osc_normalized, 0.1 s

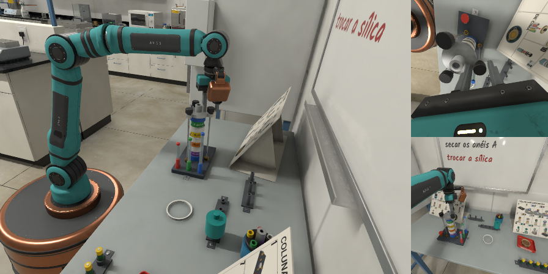R 746 -2 248, 0 0 -100, 93 38 0, 36. Camera 855 -831 588, -12 87 -49, 98 18 7

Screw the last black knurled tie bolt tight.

[0.000, 0.000, 0.000, 0.000, 0.001, 0.324, 0.35]
